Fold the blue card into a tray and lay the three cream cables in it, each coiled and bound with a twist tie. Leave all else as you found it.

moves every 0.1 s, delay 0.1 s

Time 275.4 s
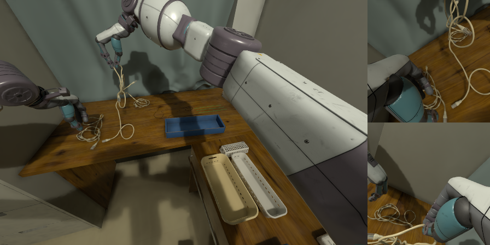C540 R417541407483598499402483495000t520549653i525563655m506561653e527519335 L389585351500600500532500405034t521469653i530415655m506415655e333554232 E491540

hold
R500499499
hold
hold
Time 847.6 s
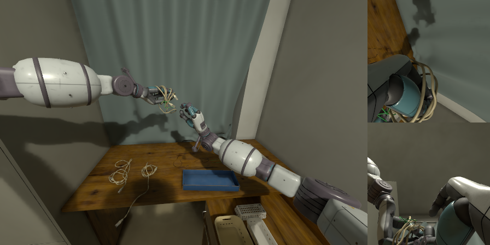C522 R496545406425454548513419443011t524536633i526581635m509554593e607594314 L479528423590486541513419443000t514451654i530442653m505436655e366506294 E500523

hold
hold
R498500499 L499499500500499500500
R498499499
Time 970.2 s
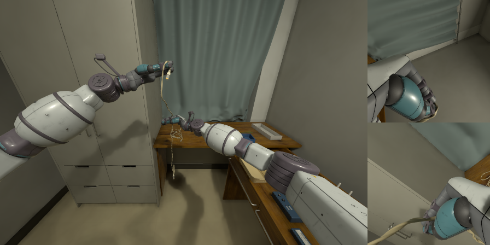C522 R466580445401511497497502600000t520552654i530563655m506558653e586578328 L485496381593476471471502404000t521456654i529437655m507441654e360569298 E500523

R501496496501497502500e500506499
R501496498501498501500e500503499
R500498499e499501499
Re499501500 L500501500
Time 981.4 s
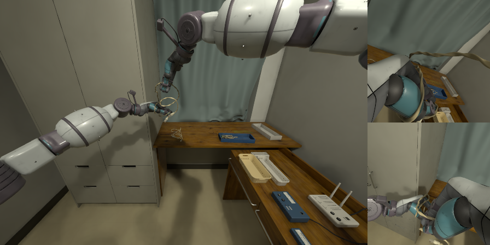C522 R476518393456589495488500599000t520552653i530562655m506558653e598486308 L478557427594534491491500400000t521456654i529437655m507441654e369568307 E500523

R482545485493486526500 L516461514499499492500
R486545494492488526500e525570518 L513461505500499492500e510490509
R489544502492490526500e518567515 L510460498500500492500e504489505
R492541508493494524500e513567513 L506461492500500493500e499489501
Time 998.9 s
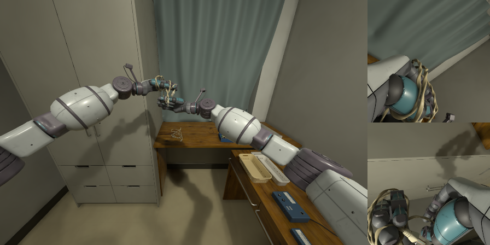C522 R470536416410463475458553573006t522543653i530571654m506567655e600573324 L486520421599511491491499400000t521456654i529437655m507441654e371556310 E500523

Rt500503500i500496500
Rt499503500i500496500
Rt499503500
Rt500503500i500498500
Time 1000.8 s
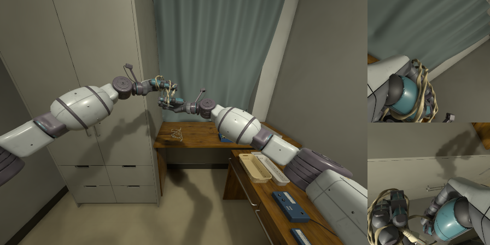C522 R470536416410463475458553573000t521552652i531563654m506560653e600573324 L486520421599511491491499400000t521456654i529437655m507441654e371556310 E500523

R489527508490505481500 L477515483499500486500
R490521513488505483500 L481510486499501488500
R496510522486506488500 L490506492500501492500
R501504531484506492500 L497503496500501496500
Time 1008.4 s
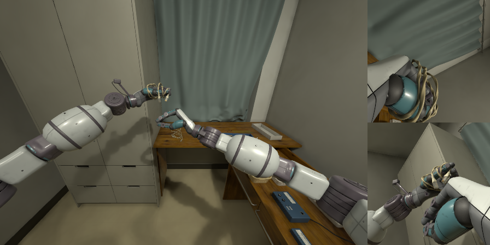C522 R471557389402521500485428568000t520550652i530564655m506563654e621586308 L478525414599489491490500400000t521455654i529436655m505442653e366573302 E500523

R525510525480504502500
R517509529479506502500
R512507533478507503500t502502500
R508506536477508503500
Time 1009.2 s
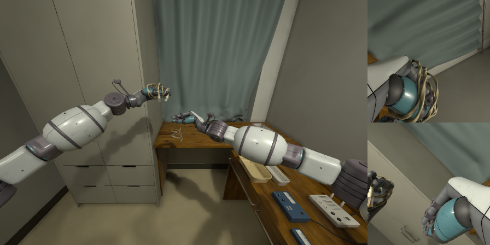C522 R488564416401511505504487599000t520550652i530564655m506564654e624570310 L478525414599490491490500400000t521455654i529436655m505442653e365573302 E500523

R500501510
hold
hold
hold
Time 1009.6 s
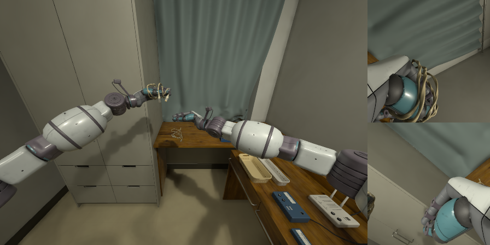C522 R488564422401510509509500600000t520550652i530564655m506564654e622566313 L478525414599489491490500400000t521455654i529436655m505442653e366573302 E500523

hold
hold
hold
Ri500498499
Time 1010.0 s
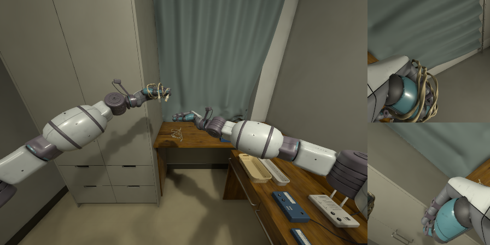C522 R488564422401511509509500600000t520550652i530564655m506564654e622566313 L478525414599490491490500400000t521455654i529436655m505442653e365573302 E500523

hold
Rt502499500i500503501m500499499
Rt501485503i500519504m501491489
Rt500469504i498541504m502484467
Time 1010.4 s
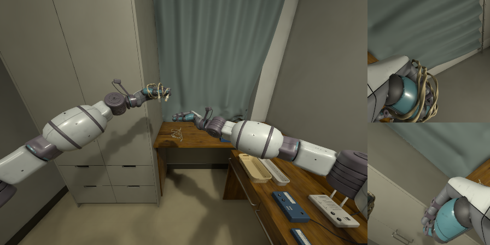C522 R488564422401511509509500600000t520550652i530564655m506563654e622566313 L478525414599490491490500400000t521455654i529436655m505442653e365573302 E500523

Rt501452502i494549500m502489449
Rt502456499i494541497m501500453
Rt502468496i493528494
Rt500480496i496516496
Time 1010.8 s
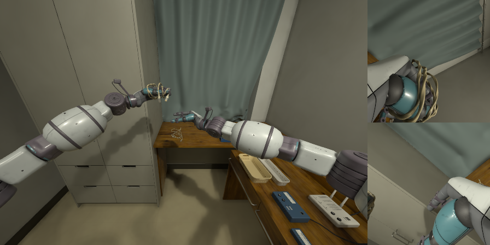C522 R488564422401511509509500600055t521506656i526614657m508549604e622566313 L478525414599490491490500400000t521455654i529436655m505442653e365573302 E500523

Rm500502497
hold
hold
hold
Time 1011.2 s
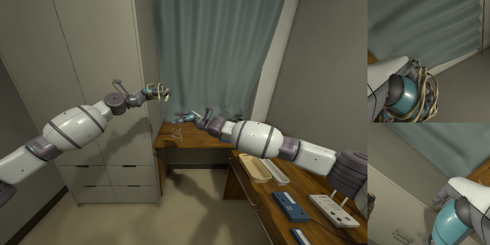C522 R488564422401511509509500600084t521486652i522628653m508554593e622566313 L478525414599490491490500400000t521455654i529436655m505442653e365573302 E500523

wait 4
R503498498500498498500 L501501500
R509495498500496497500 L501503500
R513491499501495496500 L501503499
R515493500501496496500 L501503499
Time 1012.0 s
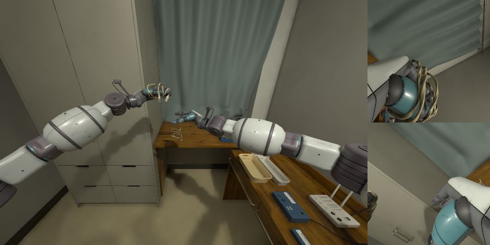C522 R489563421401512506506499600085t521486652i522628653m508554593e623557313 L478526413599490490490500400000t521455654i529436655m505442653e366574302 E500523

R515493500501496496500 L502503500
R515494500500495495500e494440496 L502503500
R514492499500495495500e492447496 L502504500
R517490499501494494500e490448494 L501504500
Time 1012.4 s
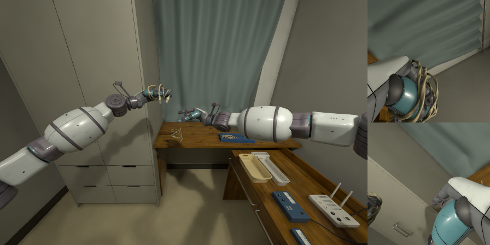C522 R496560421401517500500498600085t521486652i522628653m508554593e623532312 L479527413599490490490500400000t521455654i529436655m505442653e366574302 E500523

R525485498502491491500e488444491 L502506500
R533479497502488489500e488446489 L503507499
R538478496503485487500e487454490 L505510499
R541477496503483485500 L506512500
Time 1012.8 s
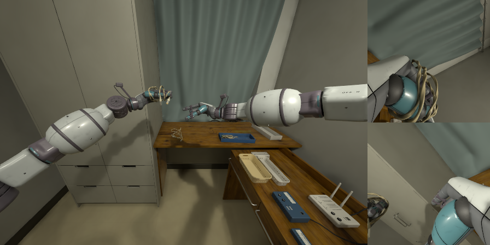C522 R506555420405528489487496599085t521486652i522628653m508554593e619511308 L480529413599490490490500400000t521455654i529436655m505442653e366576302 E500523

R539474496504483484500e483466495 L506511500
R531474495506483483500e487479498 L506512499
R522476493508483483500e491491502 L506512499
R513477493510483484500e491496504 L507513499
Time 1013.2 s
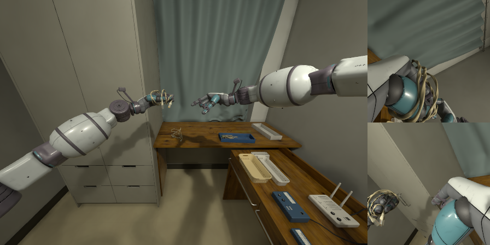C522 R521547417415545473467495594085t521486652i522628653m508554593e614498305 L482534413599489491491500400000t521455654i529436655m505442653e367579302 E500523

R504479492512484484500e490494503 L507512499
R495481492513485485500e485488502 L506512499
R485481490515486485500e485486502 L506511499
R477482489517486485500e484483499 L506510498
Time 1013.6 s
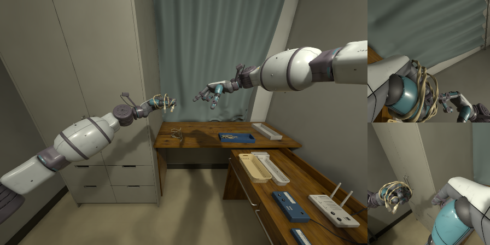C522 R526538413439570464443492582085t521486652i522628653m508554593e609494306 L485540413599490490490500400000t521455654i529436655m505442653e368582301 E500523

R472485488518486485500e481480498 L507513498
R468485487518486485500e480478496 L508512498
R466484487519487486500e484481496 L508510499
R467486487519487486500e485482495 L508512499
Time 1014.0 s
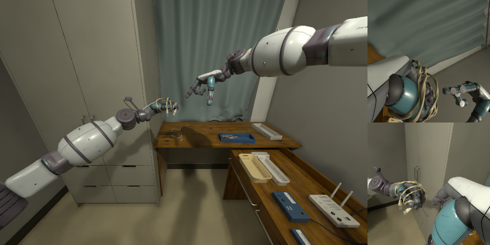C522 R516531409463589475426488566085t521486652i522628653m508554593e603486305 L488544412599490490490500400000t521455654i529436655m505442653e369584302 E500523

R468488487519487486500e482480495 L508512498
R467487487518487486500e482481494 L508510498
R467493488516489488500e484487498 L506510498
R468498491513491490500 L505509499
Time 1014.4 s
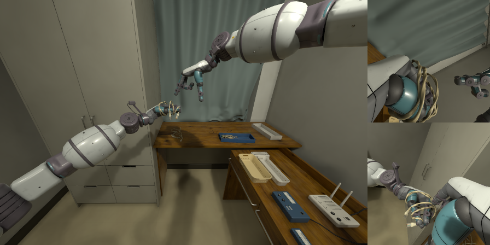C522 R504526405485599496413489547085t521486652i522628653m508554593e595479303 L491549411599489490490500400000t521455654i529436655m505442653e371587302 E500523

R470504494509494493500 L503505500
R470511496505496496500 L503504500
R472515499503498498500
R474518501
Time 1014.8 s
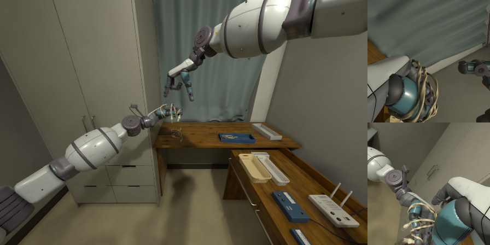C522 R491528402496600509407493537085t521486652i522628653m508554593e588475303 L493552411599489490490500400000t521455654i529436655m505442653e372589302 E500523

R479519501
R486520500
R493519500
R497519500
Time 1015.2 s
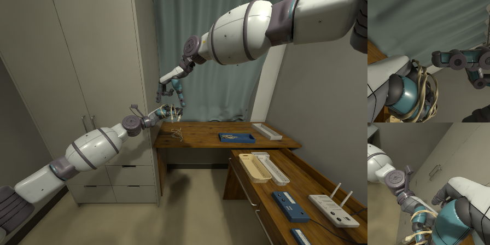C522 R483534402497599510407494536085t521486652i522628653m508554593e582476306 L493552411599489490490500400000t521455654i529436655m505442653e372589302 E500523

R500514500
hold
R500501500
hold
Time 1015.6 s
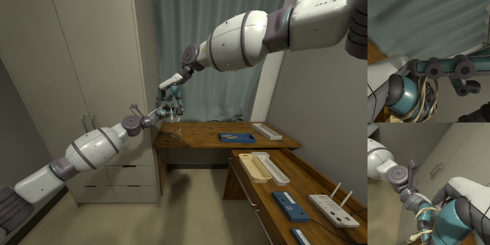C522 R481541402497599510407493536085t521486652i522628653m508554593e583477307 L493552411599490490490500400000t521455654i529436655m505442653e371589302 E500523

hold
hold
hold
L500499500
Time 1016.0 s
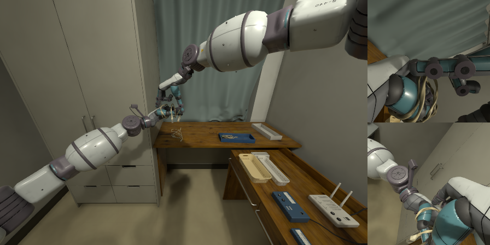C522 R481541403497599510407493536085t521486652i522628653m508554593e583478307 L493552411599490490490500400000t521455654i529436655m505442653e372589302 E500523

hold
hold
hold
hold
hold
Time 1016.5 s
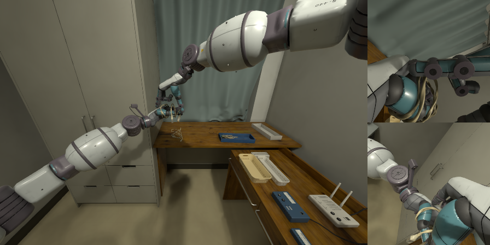C522 R481541403497599510407493536085t521486652i522628653m508554593e583478307 L493552411599490490490500400000t521455654i529436655m505442653e372589302 E500523

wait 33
R502504498
R505507497
R508507497
R511504497
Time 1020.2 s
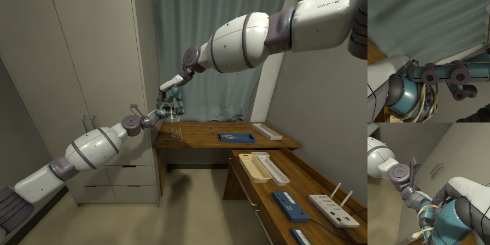C522 R482543402497599510407493536085t521486652i522628653m508554593e584478307 L493552411599490490490500400000t521455654i529436655m505442653e372589302 E500523

R513502498 Lt503472489i500519492m501505497
R513502499 Lt503471489
R513502499 Lt503468488i500521491m501506497
R513502500 Lt504466486i500524490m501508496
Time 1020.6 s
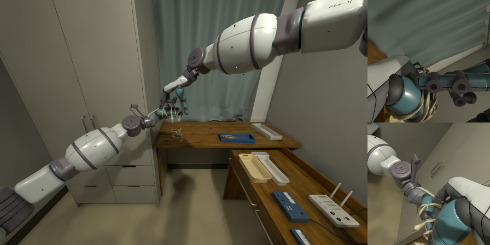C522 R487544401496599510407493536086t521486652i522631652m508554593e588478306 L493552411599489491491500400000t521455654i529436655m506441653e372589302 E500523

R513502500
R514502500i500498501
R514502501i500497501
R513501501
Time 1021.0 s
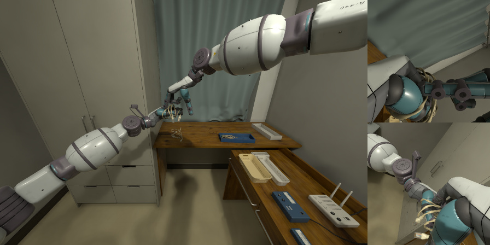C522 R493544401496599510407493536087t521486652i522632652m508554593e592479304 L493552411599489491491500400000t521455655i528437655m505442653e372589302 E500523

R508501501i499496501
Ri499496501
R501500500i499495501
Ri499495502
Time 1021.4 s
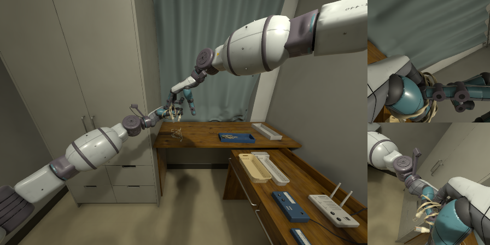C522 R495545401496599510407493536086t521486652i522631652m508554593e594480304 L493552411599489491491500400000t521455655i528437655m505442653e371589302 E500523

hold
hold
hold
hold
hold
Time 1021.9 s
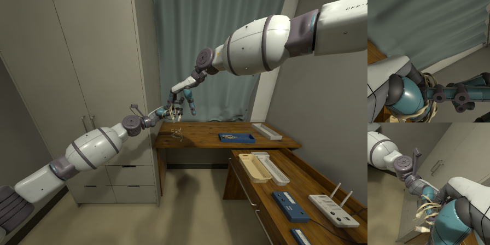C522 R495545401497599510407493536086t521486652i521630653m508554593e594479304 L493552411599490491491500400000t521455655i528437655m505442653e371589302 E500523

R497493501
R494484501i500495501
R495475501i500496501
R499470501 Lt503471489i500519492m501505497
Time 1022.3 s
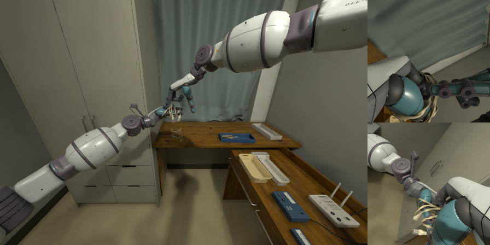C522 R494540401497599510407493536084t521486652i521626654m508554593e593479304 L493552411599490491491500400000t521455655i528437655m505442653e371589302 E500523

R503465501i500503499 Lt502478493i501514495m501503499
R506466501i500504499 Lt501481494i500512496m501502499
R505478501
R502492501
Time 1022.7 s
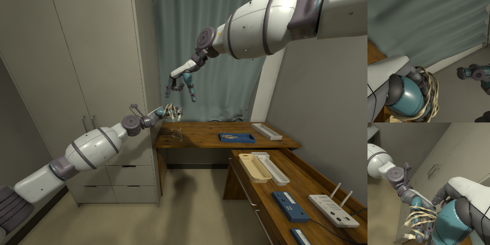C522 R496527402497599510407493536085t521486652i521629653m508554593e591475302 L493552411599490490490500400000t523456655i531436655m506443654e372589302 E500523

hold
hold
hold
hold
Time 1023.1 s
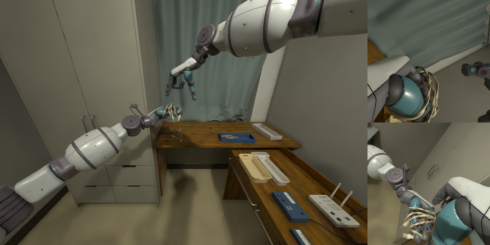C522 R496526402497599510407493536085t521486652i521629653m508554593e591475301 L493552411599490490490500400000t523456655i531436655m506443653e372589302 E500523

hold
hold
R500500500
hold
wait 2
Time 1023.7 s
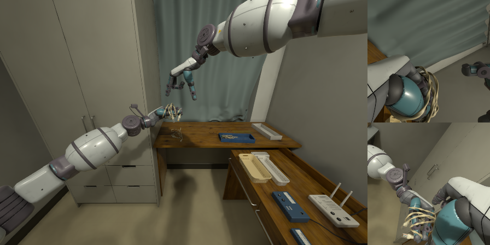C522 R496526402497599510407493536085t521486652i521629653m508554593e591475301 L493552411599490490490500400000t523456655i531436655m506443653e372589302 E500523

hold
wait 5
R520496501507485504500t500507502i500492502
R539492502513471507500t500510502i500488502
R554492505516466509500t500513501i500486501
